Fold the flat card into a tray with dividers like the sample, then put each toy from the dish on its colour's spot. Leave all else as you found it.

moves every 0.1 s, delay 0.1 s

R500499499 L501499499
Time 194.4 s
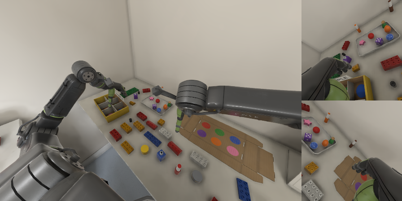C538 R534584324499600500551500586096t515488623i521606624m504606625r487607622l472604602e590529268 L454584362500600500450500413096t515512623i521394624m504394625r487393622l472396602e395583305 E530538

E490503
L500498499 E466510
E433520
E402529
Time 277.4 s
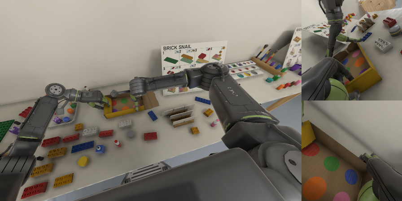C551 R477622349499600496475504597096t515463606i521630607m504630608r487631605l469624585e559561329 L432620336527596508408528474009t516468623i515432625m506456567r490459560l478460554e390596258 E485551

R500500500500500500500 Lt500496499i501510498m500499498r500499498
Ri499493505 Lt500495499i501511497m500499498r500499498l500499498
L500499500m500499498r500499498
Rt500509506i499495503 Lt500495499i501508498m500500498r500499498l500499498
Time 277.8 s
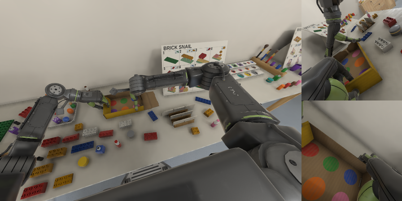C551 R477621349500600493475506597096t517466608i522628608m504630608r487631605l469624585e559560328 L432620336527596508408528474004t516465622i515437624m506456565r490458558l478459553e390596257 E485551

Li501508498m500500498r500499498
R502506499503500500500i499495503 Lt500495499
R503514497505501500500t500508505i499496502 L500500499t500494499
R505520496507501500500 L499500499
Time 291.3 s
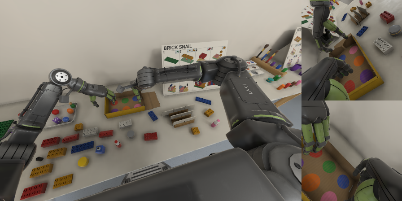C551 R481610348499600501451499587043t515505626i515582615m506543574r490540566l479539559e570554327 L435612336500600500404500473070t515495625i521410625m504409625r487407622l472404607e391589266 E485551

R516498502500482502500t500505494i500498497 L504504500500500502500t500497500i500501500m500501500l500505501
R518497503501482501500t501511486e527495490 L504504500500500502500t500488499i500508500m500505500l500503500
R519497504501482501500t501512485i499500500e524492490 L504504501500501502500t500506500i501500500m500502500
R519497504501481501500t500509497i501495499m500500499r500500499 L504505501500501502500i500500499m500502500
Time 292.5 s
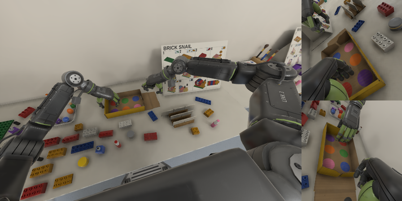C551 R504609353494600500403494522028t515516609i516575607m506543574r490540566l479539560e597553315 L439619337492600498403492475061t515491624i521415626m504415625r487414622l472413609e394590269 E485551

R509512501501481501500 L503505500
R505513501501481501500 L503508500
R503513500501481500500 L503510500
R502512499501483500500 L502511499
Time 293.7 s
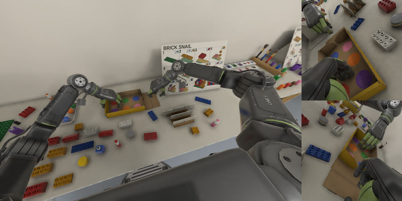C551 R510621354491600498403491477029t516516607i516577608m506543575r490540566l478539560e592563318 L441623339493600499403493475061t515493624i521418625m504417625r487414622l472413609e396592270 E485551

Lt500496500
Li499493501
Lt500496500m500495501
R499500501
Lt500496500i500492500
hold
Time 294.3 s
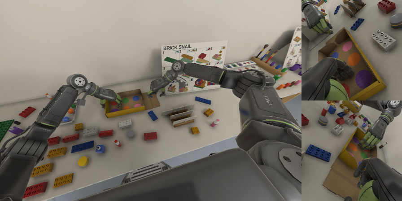C551 R509621355491600498403491477029t516516607i516577608m506543575r490540566l478539560e592563318 L441623339493600499403493475061t515492624i521417625m504415625r487414622l472413609e396592270 E485551

Lt500496500
Li499492500m500496501
R500503500 Li499491500
R499510499
R499514498
R499514499
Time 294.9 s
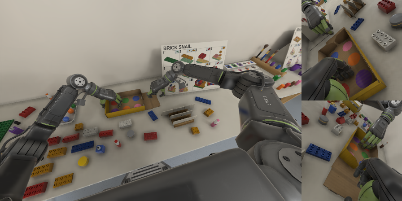C551 R509623354491600498403491477029t516516607i516577608m506543575r490540566l478539560e591564318 L441623339493600499403493475061t515491624i521416625m504415625r487414622l472413609e396592270 E485551

R500513500 Li499490500
R500512501 Lm500496502
R500509501 Lt500496501
hold
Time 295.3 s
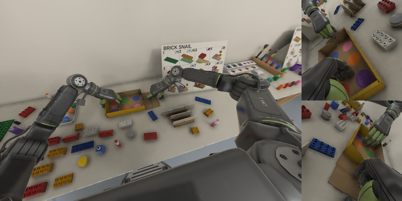C551 R509629354491600498403491477029t516516607i516577608m506543575r490540566l478539560e590567318 L441623339493600499403493475061t515491624i521416625m504415625r487414622l472413609e396592270 E485551

Rt499500500 Li499489500
L501513499
Lt500499500i500494500m500498501r500504500l500503500
R498503499 Lt500496500i500501500m500501500r500506500l500506500
R494502498t499500500 Lt501492499i500504499m500503499
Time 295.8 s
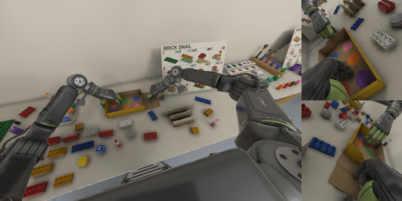C551 R509629354492600499403492477029t516516607i516577608m506543575r490540566l478539560e590567318 L441623339493600499403493475061t515491625i521416626m504415625r487416622l472414609e396592270 E485551

R491501497 Lt501490499i500505500
R491501497 Lt501491499i500503500m500501500
R493501497 Lt500493500i500501501
R494500498t500502500 Lt500495500i500500501m500499501
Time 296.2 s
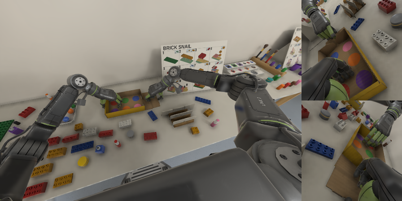C551 R506629353492600499403492477030t516515607i516577608m506543575r490540566l478539560e589567318 L441623339493600499403493475060t515493624i521418625m504417624r487420622l472419609e395592270 E485551

R495499498 Lt500496500
R495498498t500503499 Lt500497500i500498501
R495496498 Lt500497500
R495493498t500504498 Lt500498500
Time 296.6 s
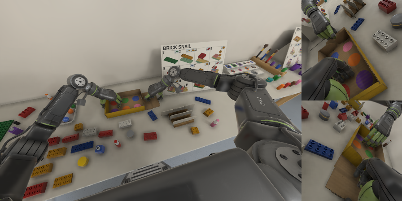C551 R506628353492600499403492477031t516514608i516577608m506543575r490540566l478539560e589567318 L441623339493600498403493475061t515494624i521419625m504418625r487420622l472419609e395592270 E485551

R495492498t500505498 Lm500497500
hold
Rt499505497 Lt500498500
Rt499506497 Li500497500
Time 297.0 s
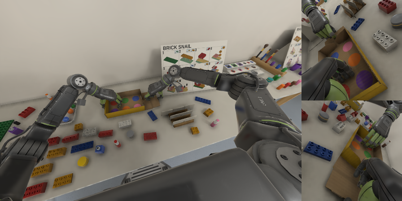C551 R506627353492600499403492477031t516515608i516577608m506543575r490540566l478539560e589566318 L441623339493600498403493475062t515495624i521419625m504416624r487420622l472419609e395592270 E485551

Lm500499501
Rt499505497
Rt499505497
R493496497
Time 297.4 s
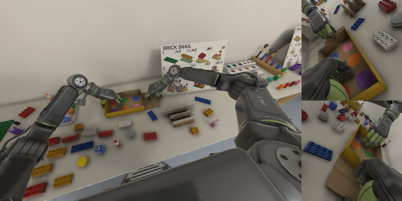C551 R506627353492600499403492477029t516516607i516577608m506543575r490540566l478539560e589566318 L441623339493600499403493475062t515495624i522420624m504416624r487420622l472419609e395592270 E485551

R492491497t499505497 Lm500498501
R491487496e499492502
R490485496
R497488498t499502498
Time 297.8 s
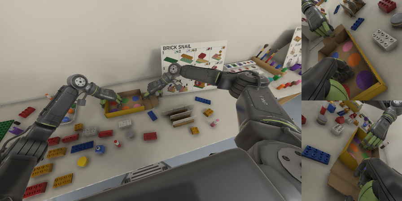C551 R505623353491600499403491477026t516519606i516577608m506543575r490540566l478539560e589564319 L441623339493600499403493475062t515495624i522420624m504416624r487420622l472419609e395592270 E485551

R510492502t500500499
R515503504
R509518503t501497501
R502523501t501496502
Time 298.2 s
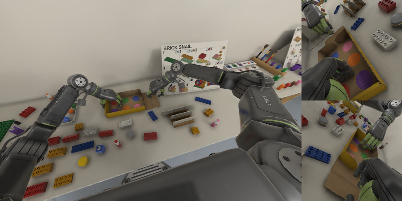C551 R509623354491600498403491477024t515521605i516577608m506543575r490540566l478539560e591563318 L441623339493600499403493475063t515495624i522419624m504416624r487420622l472419609e396592270 E485551

R499517500
R495509499
R489503497t500499500
R487499496t499499500e493496505
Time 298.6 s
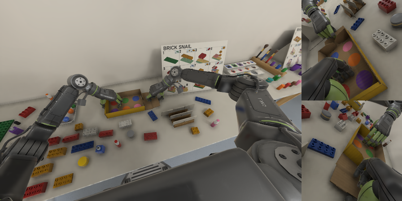C551 R508629353491600498403491477028t516517607i516577608m506543575r490540566l478539560e590567318 L441623339493600499403493475062t515495624i522419624m504416624r487420622l472419609e396592270 E485551

R488496497e494496504
R490492498e496496503
R491488498
R491484497t501500500
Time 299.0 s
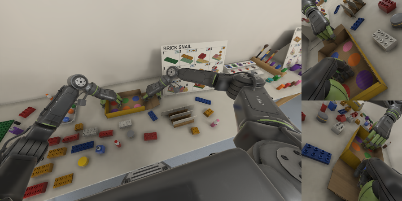C551 R503627352491600498403491477029t515516607i516577608m506543575r490540566l478539560e588566319 L441624339493600499403493475062t515495624i522419624m504416624r487420622l472419609e396592270 E485551

R491481497
R489479497
R484478496
R478478494t500501500
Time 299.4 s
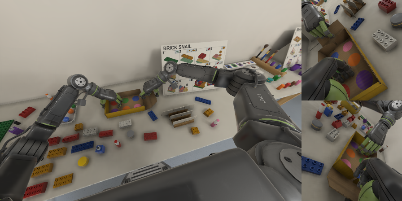C551 R498619351491600498403491477029t516516607i516577608m506543575r490540566l478539560e586563320 L441623339493600499403493475062t515495624i522419624m504416624r487420622l472419609e396592270 E485551

R474481493
R471486492e481491509
R468491491t500501499e478493509
R469497492e478496508
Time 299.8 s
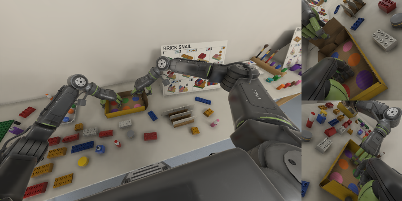C551 R487612348492600498403491477029t516517607i516577608m506543575r490540566l478539560e580559324 L441624339493600499403493475062t515495624i522419624m504416624r487420622l472419609e396592270 E485551

R474502493
R480504495
R484503496
R489494497
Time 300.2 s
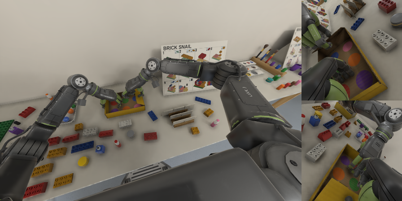C551 R476612346492600498403492477028t516517606i516577608m506543575r490540566l478539560e571558327 L442624339493600499403493475062t515495624i522419624m504416624r487420622l472419609e396592270 E485551

R494476498
R504468501t500499500
R516475504
R523483507e517490496
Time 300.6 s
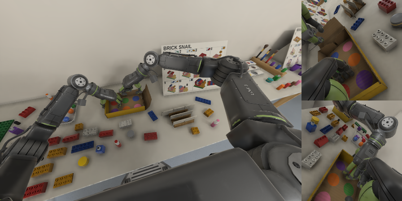C551 R476603346492600499403491477028t516517606i516577608m506543575r490540566l478539560e570555328 L442624339493600499403493475063t515495624i522419624m504416624r487420622l472419609e396592270 E485551

R525485508
R529488510
R536493513
R541499515
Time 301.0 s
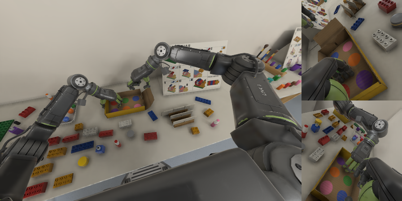C551 R488597349491600499403491477028t516517607i516577608m506543575r490540566l478539560e578552325 L442623339493600499403493475062t515495624i522419624m504416624r487420622l472419609e396592270 E485551

R541503515e524502489
R536505514e517501492
R527504511
R517503507
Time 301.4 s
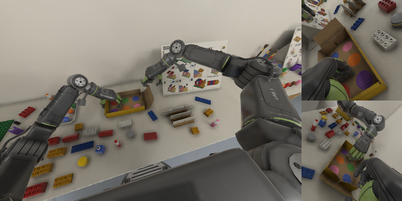C551 R505598355491600498403491477029t516517607i516577608m506543575r490540566l478539560e588553320 L441623339493600499403493475062t515495624i522419624m504416624r487420622l472419609e396592270 E485551

hold
hold
R499499500
hold
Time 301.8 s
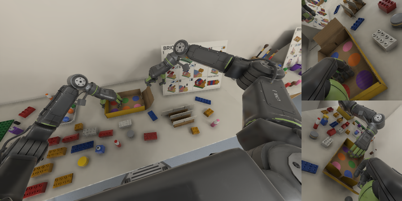C551 R508599356491600498403491477029t516517607i516577608m506543575r490540566l478539560e591554319 L441623339493600499403493475062t515495624i522419624m504416624r487420622l472419609e396592270 E485551

Rt500499501i499501501
Rt501495508i498507509
Rt503487515i498517516
Rt499478515i499522514
Rt498478509i501517507
Rt498484502
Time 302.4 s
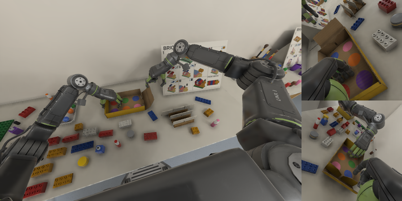C551 R508599356491600498403491477050t518504621i514595623m506543575r490540566l478539560e591554319 L441623339493600499403493475062t515495624i522419624m504416624r487420622l472419609e396592270 E485551

Rt499493499i501505499
Rt499497499
Ri500502499
Rt500499500
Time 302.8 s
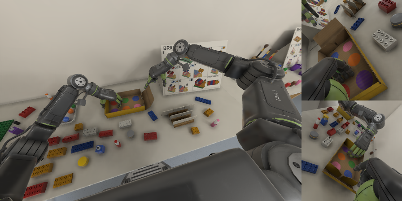C551 R508599356491600498403491477071t515489623i515605624m506543575r490540566l478539560e591554319 L441623339493600499403493475062t515495624i522419624m504416624r487420622l472419609e396592270 E485551

hold
R505500500501500496500t500503501i500498501
R515501502502500491500t500503501i500498501
R522502503503500487500
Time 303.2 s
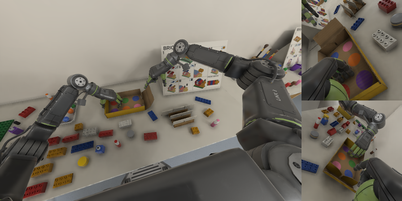C551 R509599356494600499403493477071t515488623i515605624m506543575r490540566l478539560e591553319 L441623339493600499403493475062t515495624i522419624m504416624r487420622l472419609e396592270 E485551

R525502503504500485500
R523506503504500486500t500504501i500498501
R520513504503500489500t500510502i500492502m500500498r500500498l501500498
R513520503502500492500t500504501i500496501m500500499r500500499l501500500e500501500
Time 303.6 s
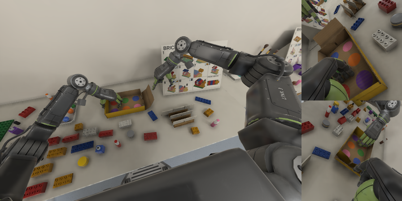C551 R521602358516599504404516477065t515492624i515602625m506543575r490540566l478539560e592550318 L441623339493600499403493475062t515495624i522419624m504416624r487420622l472419609e396592270 E485551

R504526501501500495500t500507501i500493502l500500499e498503501
R491522498500500499500t500501499i500498499m500500501r500500501l500500501
R479511495499500504500t500502500i500496500
R472502493498500507500t500507501i500492501m500500497r500501498l500501498
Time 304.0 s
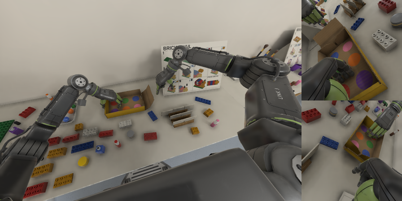C551 R522611358521598505405522477055t515499625i515595627m506543574r490540566l479539559e591552319 L441624339493600499403493475062t515495624i522419624m504416624r487420622l472419609e396592270 E485551

R470497492498500509500t500499500i500502500m500500501r500501500l501500500
R472496492497500511500t500504500i500497500m500500499r500500499l500500499
R474496493497500512500t500510500i500491500m500500498r500500498l500500498
R475497494497500511500t500513500i500487500r500500497l500500497e495507502
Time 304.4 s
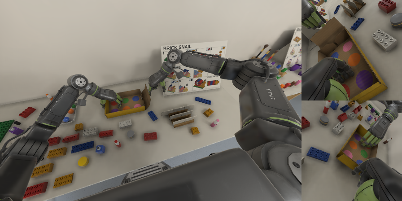C551 R509611355508600502403508476052t515501626i515592627m506543574r490541565l479539559e588555321 L441624339493600499403493475062t515495624i522419624m504416624r487420622l472419609e396592270 E485551

R474499493498500510500t501517499i501484499m500500497r500500497e493507503
R475502493498500508500t501510499i501491499m500500497r500500497l501501498e491507504
R476504493498500506500t500495499i500507499m500500504r500500502l501499503
R479507495499500504500t499493499i499510499r500500502l500499503
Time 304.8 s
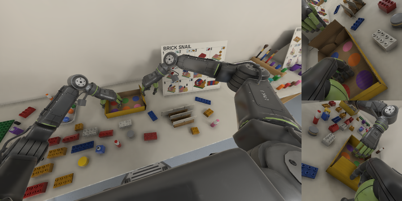C551 R498610352493600498403493476025t516518625i516574626m506543570r490540562l479540556e585558322 L441624339493600499403493475062t515495624i522419624m504416624r487420622l472419609e396592270 E485551

R482510496500500503500i498511499l500499503
R486513496500500502500t499501499i498507499r500500502
R490514497t500502500l500500501
R494513499t500504500i500498500r500500502
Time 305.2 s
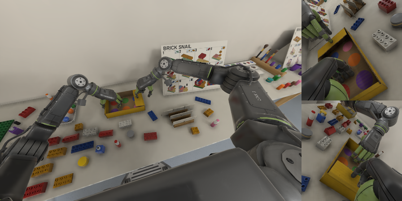C551 R490614350488599497404488476036t515512624i514583625m506543574r490540564l479539559e581562323 L441623339493600499403493475062t515495624i522419624m504416624r487420622l472419609e396592270 E485551

R496513499500500500500t501510499i502490500m500500498r500500499l500501499
R497510499t501515498i502484499m500500497r500500497l501500497
R497507499t501516497i502483498m500500497l501501497
R498504499t500504500i501495500m500500497r500500497l501501497
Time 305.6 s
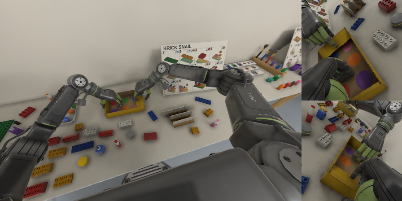C551 R487620350488599497404488477023t516521623i515575625m506543573r490540564l479539558e579565324 L442623339493600499403493475062t515495624i522419624m504416624r487420622l472419609e396592270 E485551

R499503500t499501501i500497500m500500497r500500497
Ri500498500m500500497r500501498
R500501500500500501500t500502500i500496500
R501500500499500503500t500503500i500496500m500501500r500501500
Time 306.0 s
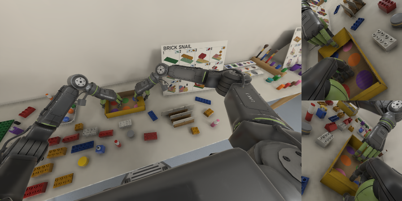C551 R487621350488599497404488477015t515527623i516570624m506544569r490540561l479540555e578565324 L442624339493600499403493475062t515495624i522419624m504416624r487420622l472419609e396592270 E485551

R502500500499500504500t500504500i500496500m500500501l500500501
R503500501499500504500r499500501
R504500501499500504500t500504499i500494499
R504500501499500504500i501493499
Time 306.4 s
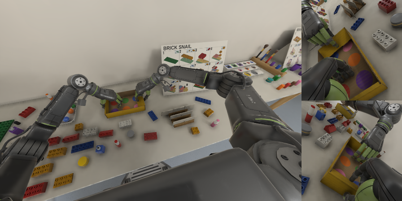C551 R487621350483598496404482477013t515529624i515569625m506544569r490541561l479540556e580567323 L442623339493600499403493475062t515495624i522419624m504416624r487420622l472419609e396592270 E485551

R504500501499500505500i501492499
R504500502499500505500t501502500i501494499
R504499502499500504500
R504499502499500503500t500502500i500494499
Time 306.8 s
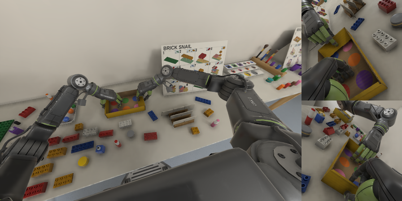C551 R488621350476597495406475477009t515532623i515568625m506543569r490541562l479540556e582570321 L442623339493600499403493475062t515495624i522419624m504416624r487420622l472419609e396592270 E485551

R504500501
R503500501i501493499e502497500
R502500501t500502500i501492498
Rt500504500i501490498m500500499r500500499l500500499
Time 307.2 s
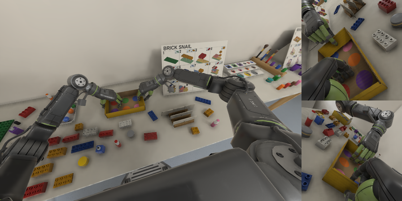C551 R489621350473596494407472477007t515533623i515568625m506543569r490541562l479540556e584571320 L442623339493600499403493475062t515495624i522419624m504416624r487420622l472419609e396592270 E485551

Rt500505499i501489497
Rt500505498i501488497r500501498
Rt501505498i502488497m500501499l500500499
Rt501505498i502488497m500501499
